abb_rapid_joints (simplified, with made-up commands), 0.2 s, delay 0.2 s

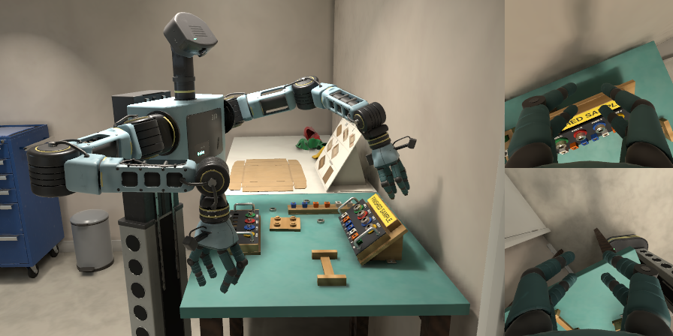R joints 104 94 -109 122 87 -86 -145, 364 -390 112, 0 0 -100, -99 11 0, 38, tips 18 -27 131, 19 27 131, -19 26 131, -19 -26 131. L joints 107 22 -114 71 -88 63 -40, 655 130 179, 40 1 -91, 1 -100 0, 33, tips 19 24 131, 19 -24 131, -19 -25 131, -19 24 131. Torso joints 722. Base. Camera 774 -1081 561, -41 87 -26, 91 42 -3
T_ROB_R: MoveAbsJ [104.0,93.6,-108.7,122.3,86.6,-86.3,-144.7], v10, fine, tool0;
T_ROB_R: g_MoveTo 37.7;
T_ROB_R: Set_thumb [18.3,-26.9,130.7];
T_ROB_R: Set_index [18.6,27.1,131.1];
T_ROB_R: Set_middle [-18.6,26.3,130.7];
T_ROB_R: Set_ring [-18.6,-26.5,130.7];
T_ROB_L: MoveAbsJ [107.0,22.2,-113.9,70.6,-87.6,63.2,-40.2], v10, fine, tool0;
T_ROB_L: g_MoveTo 32.5;
T_ROB_L: Set_thumb [18.5,24.3,130.6];
T_ROB_L: Set_index [18.6,-24.4,131.2];
T_ROB_L: Set_middle [-18.6,-24.5,131.0];
T_ROB_L: Set_ring [-18.6,24.2,130.7];
Set_torso [721.9];
Set_base [0.0,0.0,0.0];

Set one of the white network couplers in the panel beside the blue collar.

T_ROB_R: g_MoveTo 37.8;
T_ROB_R: Set_index [18.6,27.6,131.1];
T_ROB_R: Set_middle [-18.6,26.6,130.8];
T_ROB_R: Set_ring [-18.6,-26.3,130.8];
T_ROB_L: MoveAbsJ [108.9,34.6,-113.7,77.0,-78.2,76.1,-42.9], v300, fine, tool0;
T_ROB_L: g_MoveTo 32.2;
T_ROB_L: Set_index [18.6,-24.1,130.4];
T_ROB_L: Set_middle [-18.6,-24.1,130.9];
T_ROB_L: Set_ring [-18.6,24.3,130.7];
Set_base [-0.1,0.0,0.0];
